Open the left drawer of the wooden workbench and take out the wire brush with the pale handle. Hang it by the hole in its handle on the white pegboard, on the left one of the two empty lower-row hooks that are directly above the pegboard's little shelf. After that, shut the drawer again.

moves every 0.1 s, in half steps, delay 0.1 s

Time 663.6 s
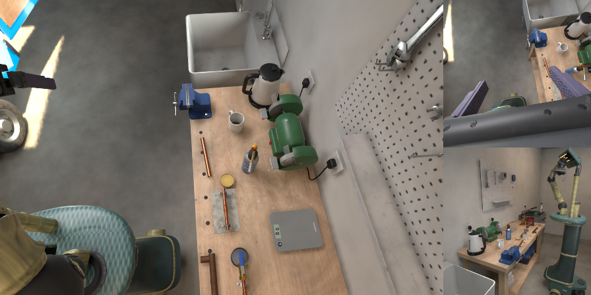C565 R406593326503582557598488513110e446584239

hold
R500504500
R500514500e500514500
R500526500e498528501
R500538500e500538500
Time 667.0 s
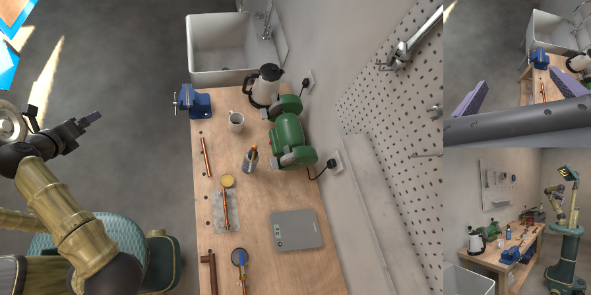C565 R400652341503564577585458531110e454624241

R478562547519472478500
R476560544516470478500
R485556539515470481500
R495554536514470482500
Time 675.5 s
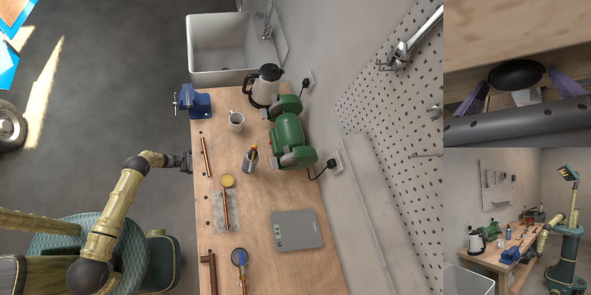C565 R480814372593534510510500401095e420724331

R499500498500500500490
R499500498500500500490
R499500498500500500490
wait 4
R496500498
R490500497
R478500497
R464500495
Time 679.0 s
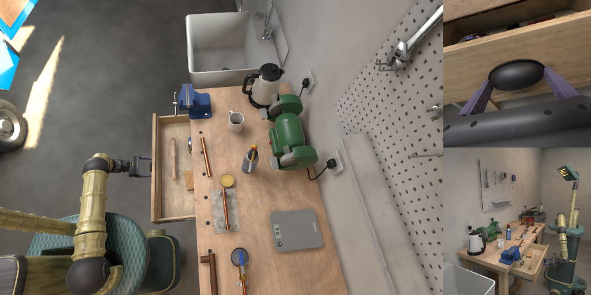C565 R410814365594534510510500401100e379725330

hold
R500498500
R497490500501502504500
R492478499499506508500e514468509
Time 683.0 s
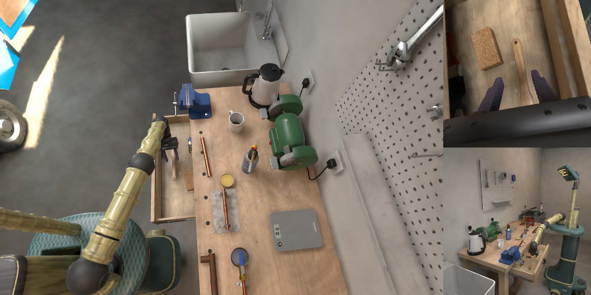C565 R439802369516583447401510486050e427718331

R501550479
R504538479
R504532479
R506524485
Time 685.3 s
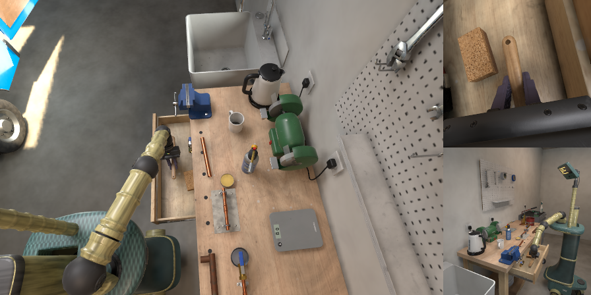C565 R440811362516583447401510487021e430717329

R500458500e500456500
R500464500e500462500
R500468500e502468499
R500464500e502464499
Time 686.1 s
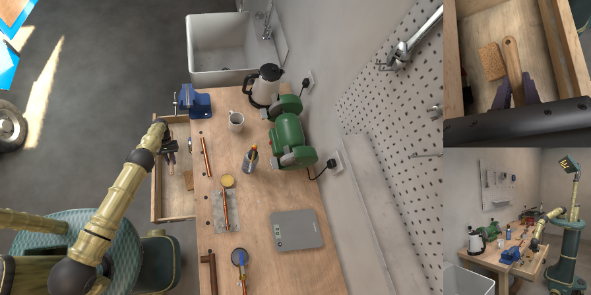C565 R440793362516583447401510487021e431700329

R500462500e500460500
R500464500e500462500
R500466500e502464499
R497466500e500464500
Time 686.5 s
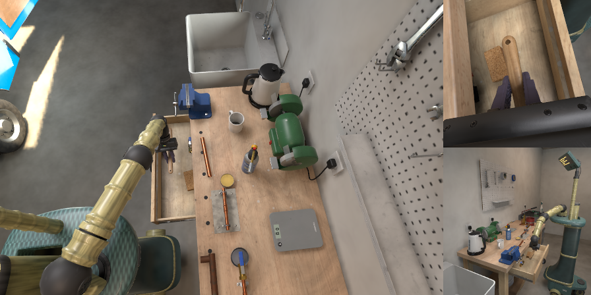C565 R440786362516583447401510487021e431692329

R497466500e500466500
R501468502e502468499
R506472501e503472498
R504470499e503468498
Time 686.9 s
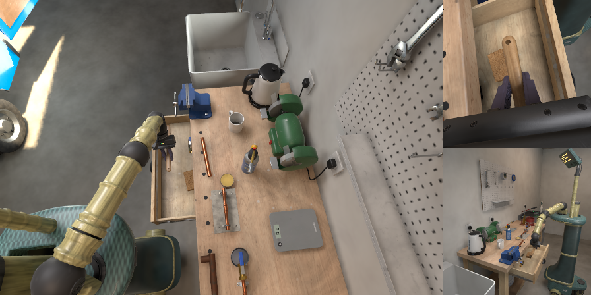C565 R439779362516583447401510487021e430685329

R500468500e502468499
R498468501e500468497
R500470500e499468498
R500474500e498472497
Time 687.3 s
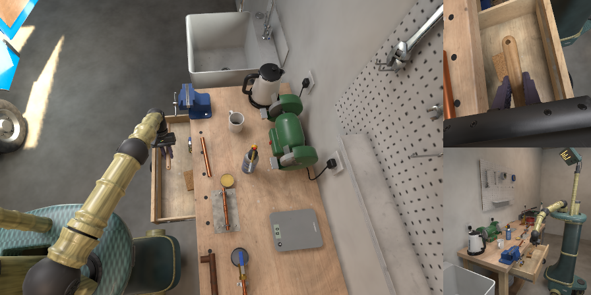C565 R440772362516583447401510487021e431679329

R496482501e496482498
hold
hold
hold
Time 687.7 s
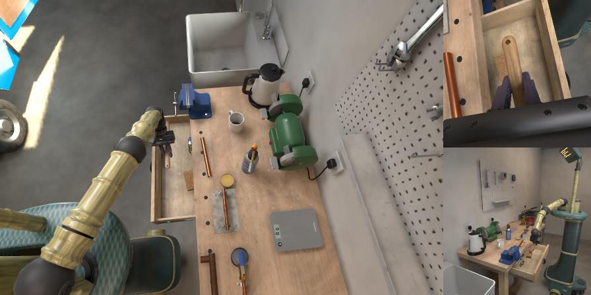C565 R440769362516583447401510487021e430676329

R500498500
hold
R502494499502498499500
R506482498502496499500
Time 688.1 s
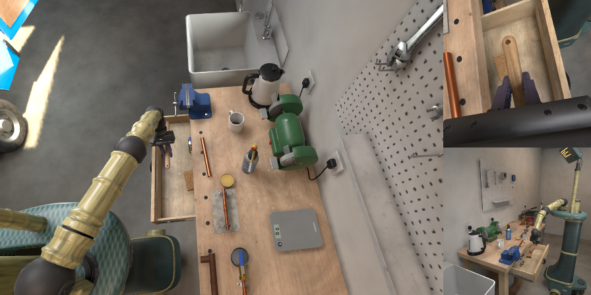C565 R440769362516583447401510487021e430676329

R512466493500494500500
R519446488499490498500
R525426486498484497500
R531408484498482497500
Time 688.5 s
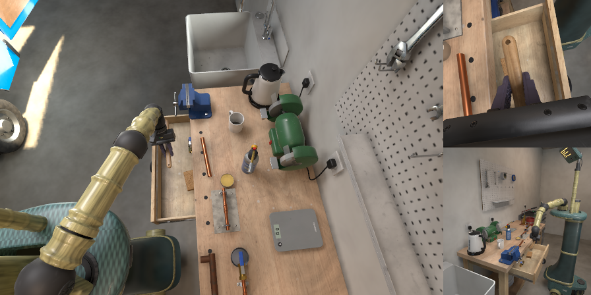C565 R443760360521583448403512480021e433666329

R534400482496480495500
R534396479496480495500
R534396479496480495500e520402477
R534398482496478495500e518410474
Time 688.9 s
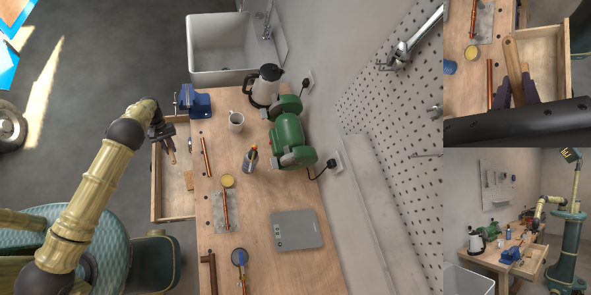C565 R451738356531581450407514466021e438644327

R534398482496478495500
R535398480496480495500
R541400481496480495500
R551410478496480495500
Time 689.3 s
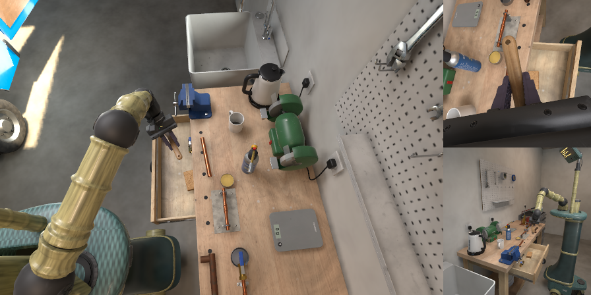C565 R458717352542578454415517451021e441624320

R562418475498482497500
R571424474498482497500
R578428473496482495500
R582432472496484495500
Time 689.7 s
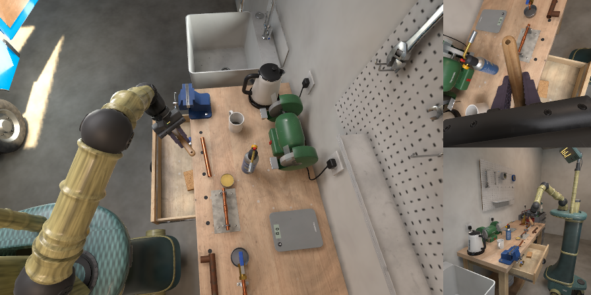C565 R473699347551576459423518438021e444608310

R582434475498484497500e526456448
R583432474499482496500e524458446
R582432472499482496500
R578432473498482497500
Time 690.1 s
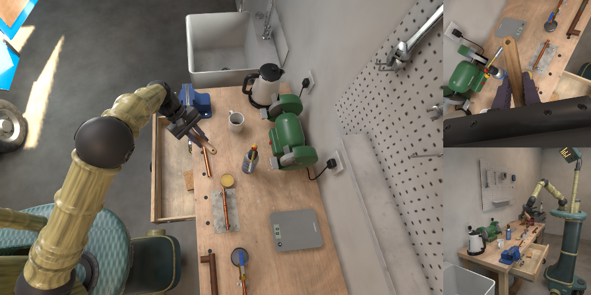C565 R491685341558573464433519429021e449598299

R576430475498482497500
R583432474498482494500
R589434472498484494500
R585434473498484494500
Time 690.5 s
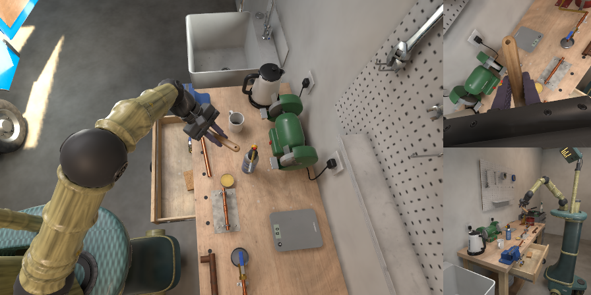C565 R508670336565570471444519419021e451590289

R581432474498484494500
R579432472495484494500
R581432474495484494500
R579434475497484492500
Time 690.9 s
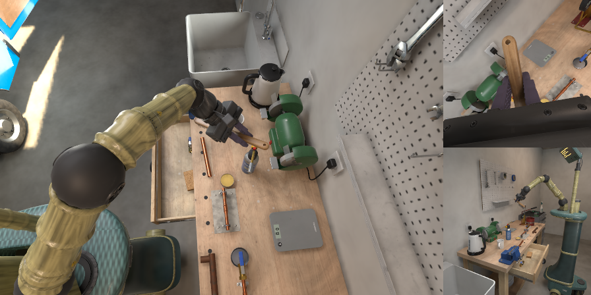C565 R527656329571566477455518413021e453586279

R579432475497484492500e516492462
R579432475496482491500
R581434474496484491500
R580434476497484492500
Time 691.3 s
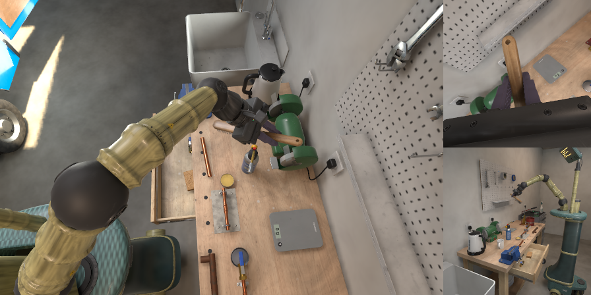C565 R545641324578561484467518407021e456584272

R580434476497484492500
R579434475496486491500
R578436473497488490500
R580446476501490489500
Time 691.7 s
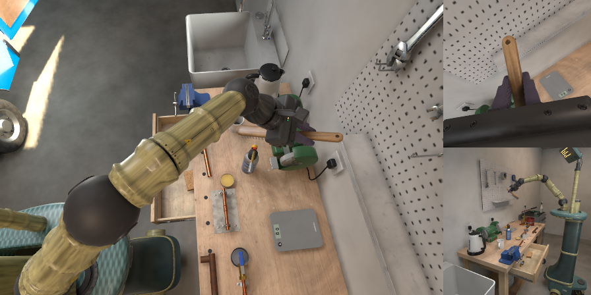C565 R563627318582556491478516404021e461585267

R583456480506494485500
R583462480508500481500
R575466480509502483500
R568472483509504483500
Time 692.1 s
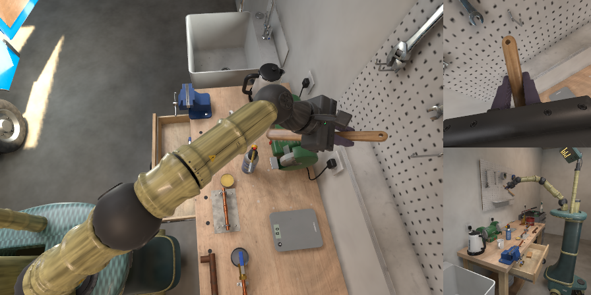C565 R581617313588547495483522404021e468591265

R556478485509504486500
R537484489506502491500
R521488491502502493500
hold
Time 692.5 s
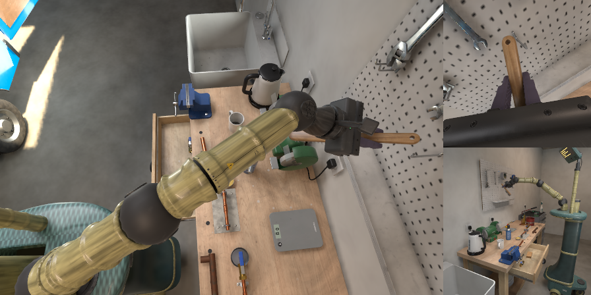C565 R592613310592539496483529406021e474599267

R496496501
R494496499
R502500496
R504502495
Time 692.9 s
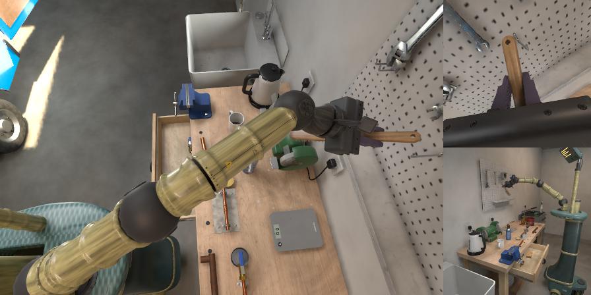C565 R592613311593538495483529406021e474600268

R501502494
R500500493
R502504486
R507510480
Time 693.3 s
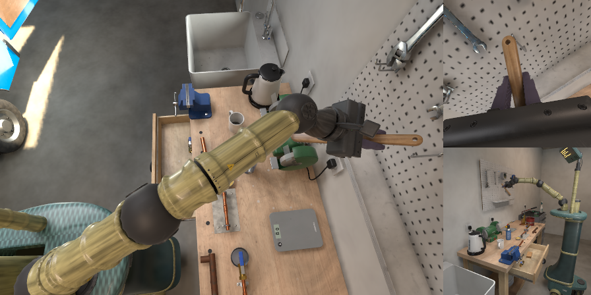C565 R592613309593538495483529406021e474600267

R506514475501500502500
R503512478
R499508486e507498482
R504510495e509504488
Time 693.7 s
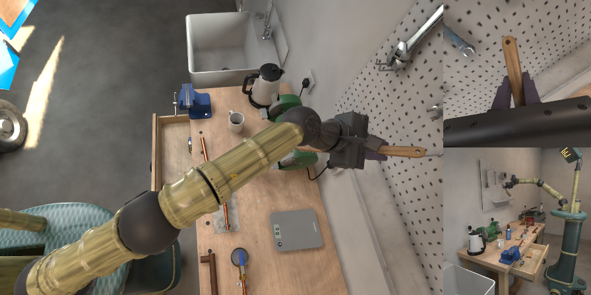C565 R594616304592538495483530406021e475598264

R508512501e506506498
R505510504e505508504
R502510503e505508504
R504514502
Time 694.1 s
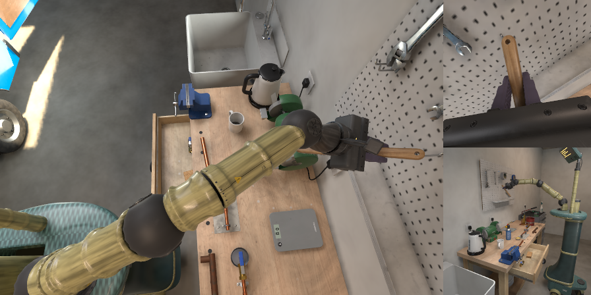C565 R595618304592538495483530406020e476599263

R509518498
R510518497500500500500
R509512496499500496500
R509508496501500489500
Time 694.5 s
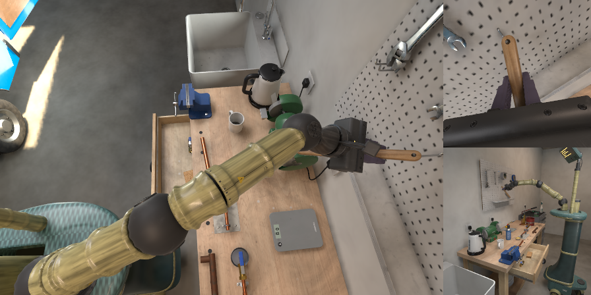C565 R597622305593538496484529406020e477601263

R510510497503500485500
R512510499502500483500
R513510497503502480500
R513508497504502479500
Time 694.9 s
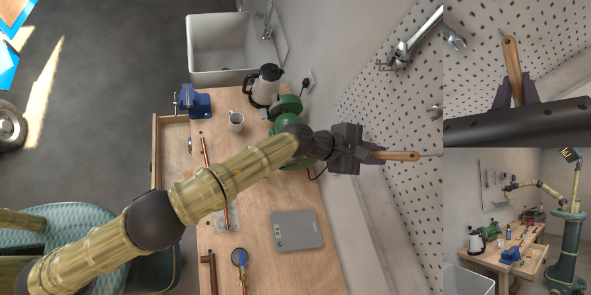C565 R599624305597526496488532406020e477601265

R512506496503500478500
R512506496503500478500
R512506496505502476500
R512506496505502476500
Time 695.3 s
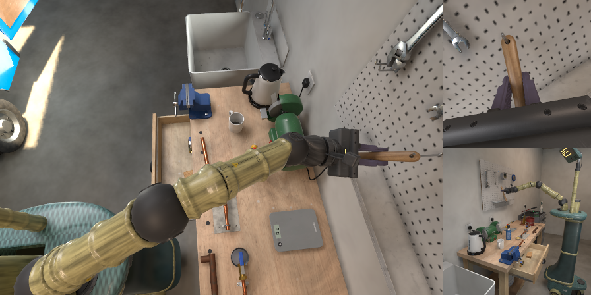C565 R602626305600509497494535407020e477604268

R512504496504502479500
R510504497504500479500
R510504500504500479500
R510504500501500479500
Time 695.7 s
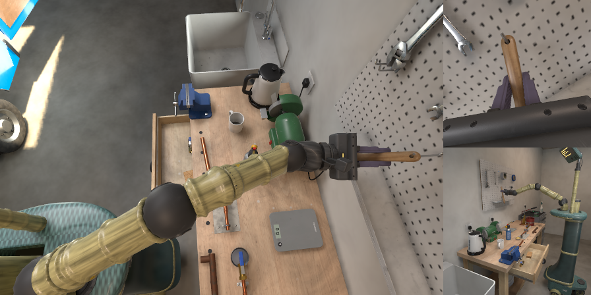C565 R605627305600492497501537407020e480610270

R509504496495502481500
R506504488484500489500
R502504483476500495500
R501504482473500498500
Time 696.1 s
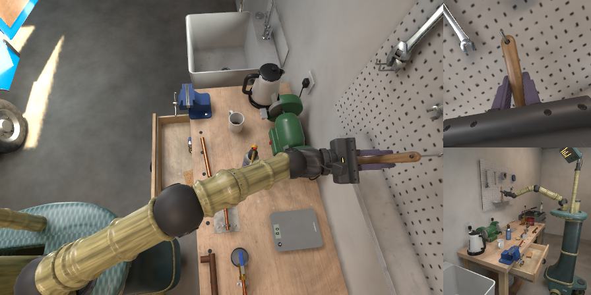C565 R607628304598480499505529404020e483616271

R501504482472500499500
R501504484472500499500
R499504486473502498500
R500504487479502499500
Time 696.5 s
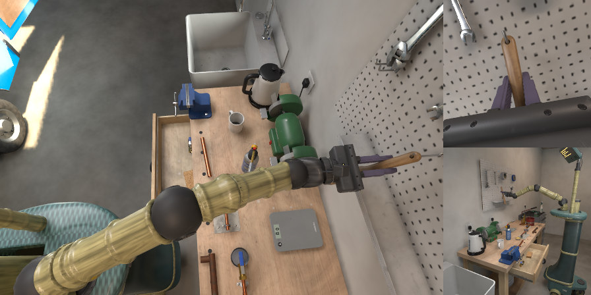C565 R607628301597478504506507400020e483614270

R501504492487500500500
R501504494494500502500
hold
hold
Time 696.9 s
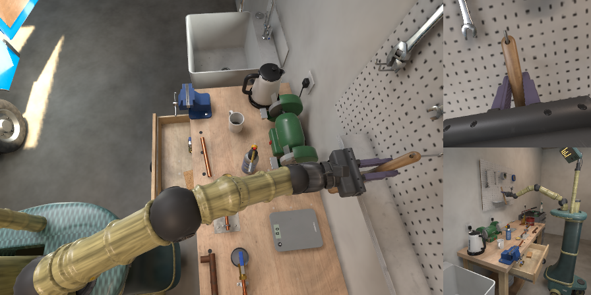C565 R607628300597477506506498400020e483613269

R502504499501502502535
hold
hold
R498498501
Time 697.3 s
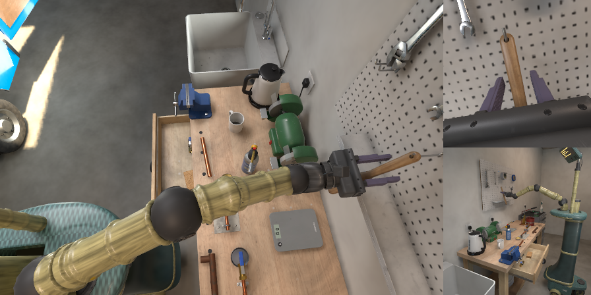C565 R608629299597478505505498400054e483613269

hold
hold
hold
hold
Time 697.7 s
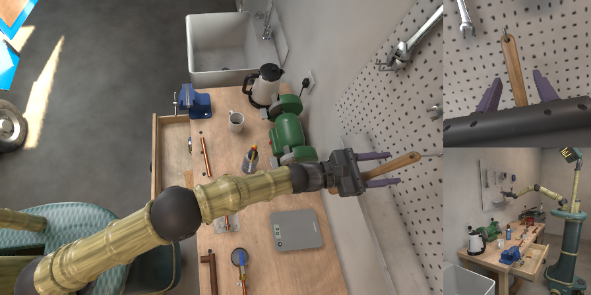C565 R608629299597478505505498400055e483613269

hold
R497498500
R500500503
R501500504
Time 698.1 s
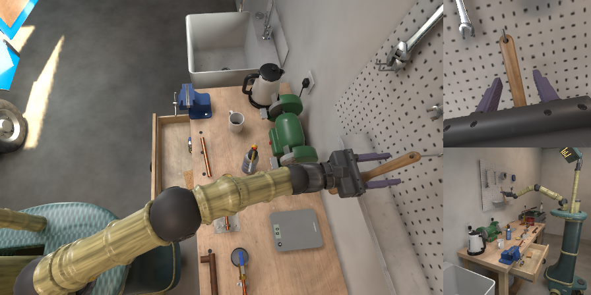C565 R607629299597478505505498400055e482613269

R499498506
hold
hold
R499500498
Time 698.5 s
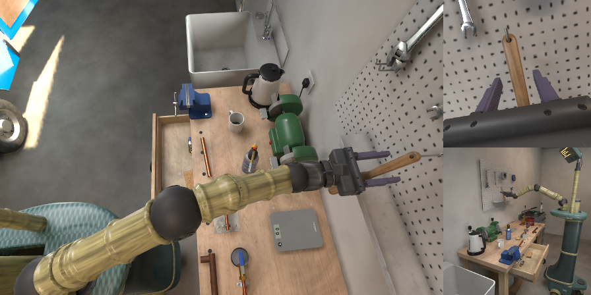C565 R607629300597478505505498400055e482613270

hold
R498500497
R490500497
R478504497
R463506498500500503500
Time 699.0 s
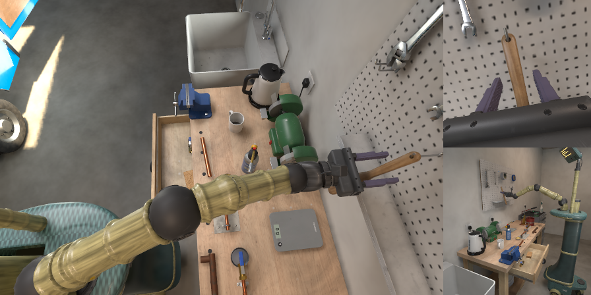C565 R606629300597478505505499400055e482612270

R449508496500500507500e474452489
R437508493501500514500
R422508494500498520500
R418510498499498526500
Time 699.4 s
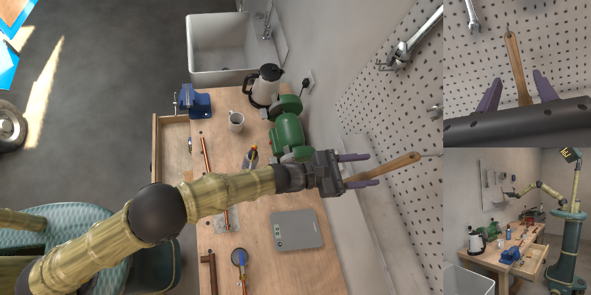C565 R594631299599486506506499400055e476602268

R422520500500498533500
R422532504498498534500
R414542513498498534500
R410552524497496532500
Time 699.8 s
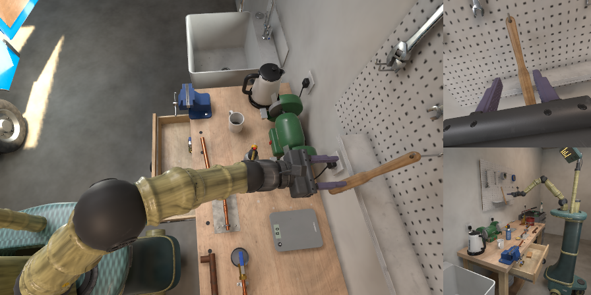C565 R576637299599508508508500400055e463587265

R407560530496496531500
R409564532496496531500
R407564530496496531500
R405562530496496531500
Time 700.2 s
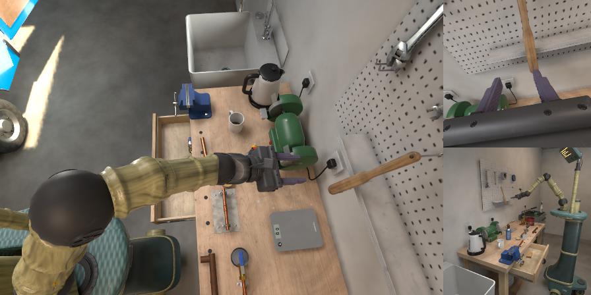C565 R556650306595531510511499401055e453580266

R405564530496496531500
R407562530496496531500
R407564530496494531500
R407560530497494530500
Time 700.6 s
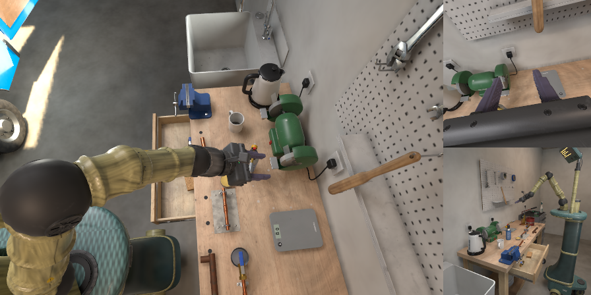C565 R535664312585552512515499401055e446576269

R406562529497496530500
R405564527495496526500
R405566524496496521500
R407564520498498517500
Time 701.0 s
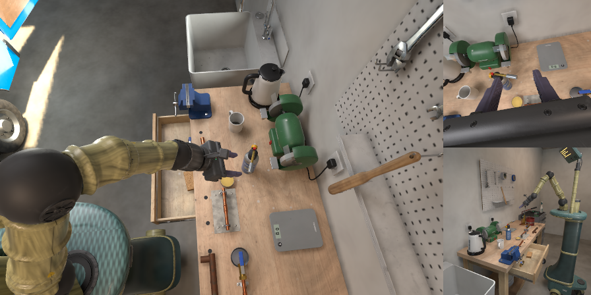C565 R515678318572568513518500402055e442576273

R409564516500498513500
R412568517499498508500
R412570517498498507500
R412566517498498507500
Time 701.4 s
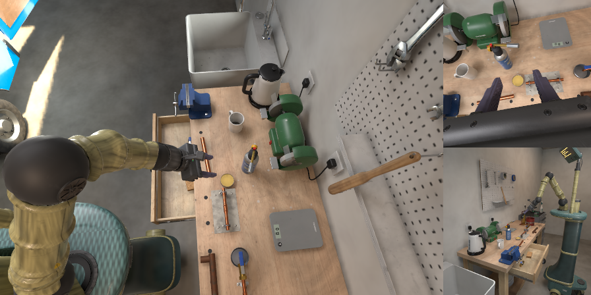C565 R495692322566574514520500402055e442579280

R410566514498498507500
R411568512499500506500
R414566513499500506500
R413568514498498507500
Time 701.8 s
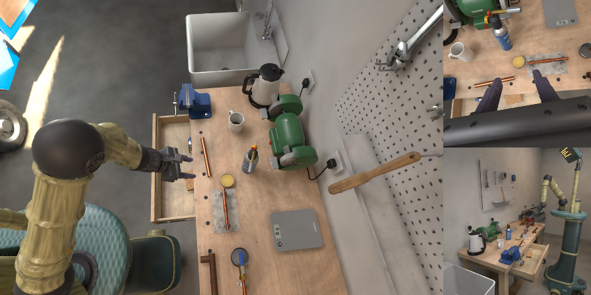C565 R476707325562577513521500402055e442586291

R413568514498498507500
R411568515500498507500
R413566514499498506500
R413566514498498507500
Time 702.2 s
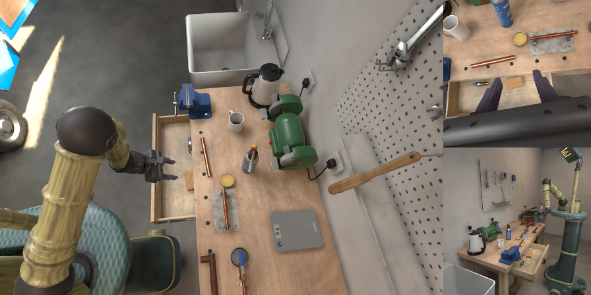C565 R457722329558580514522501402055e440598305

R413566514498500507500
R407566513499498506500
R410566514499498506500
R417568513499500506500
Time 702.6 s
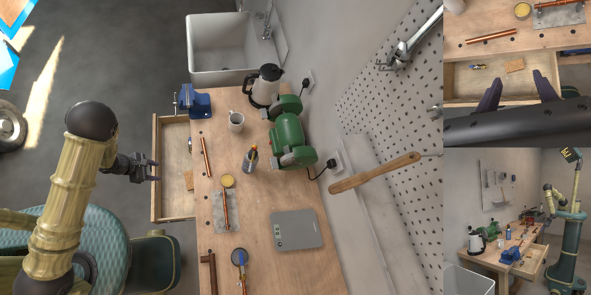C565 R436737332555583513523500403055e432613318

R421570512499500506500
R423574511
R429580509501502502500
R438586507502504499500
